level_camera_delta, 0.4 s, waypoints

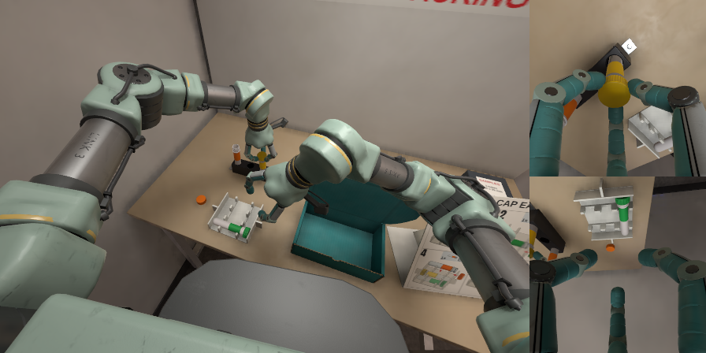R -5 423 283, -44 87 23, -78 -25 -57, 52, tips 0 -34 147, 29 17 147, -30 17 147. L -13 527 534, 5 99 12, 84 2 -54, 28, tips 0 20 146, 25 -8 146, -15 -11 145. Base. Camera 665, 0 77 64, 100 0 0

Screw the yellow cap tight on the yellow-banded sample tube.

R500500500t500500500i500500500m500500500 L498501497504604513485t500479490i469511483m521517484 B500500500
